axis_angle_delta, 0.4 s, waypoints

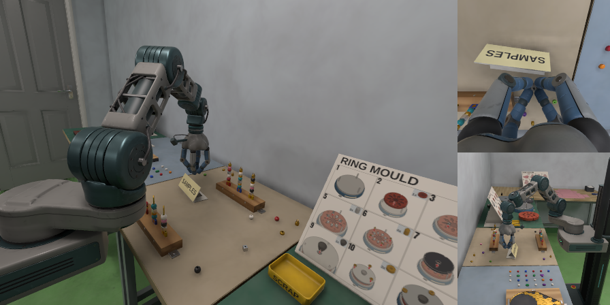R 551 164 80, 1 0 -100, 71 71 1, 12, tips 0 -16 157, 16 0 157, 0 15 157, -15 0 158. Base. Camera 79 -560 442, 64 71 -31, 76 -65 7

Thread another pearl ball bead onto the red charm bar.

position: -9.0 -4.0 3.6; rotation: -0.33 0.94 0.01 0.4; gripper: 0.0; thumb: 0.0 0.4 -0.2; index: -0.7 0.0 -0.3; middle: 0.0 -0.6 -0.3; ring: 0.7 0.0 -0.4
base: 0.0 0.0 0.0
